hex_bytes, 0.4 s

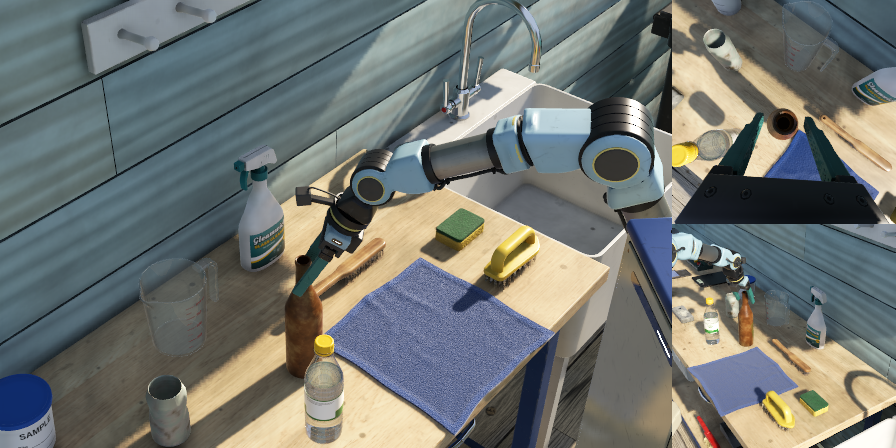R -43 1127 1268, -47 88 6, 13 1 99, 59. Camera 1349, 1 63 78, 100 -1 0

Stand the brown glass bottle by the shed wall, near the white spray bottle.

7FB7FE89C7FF7F67FD52B
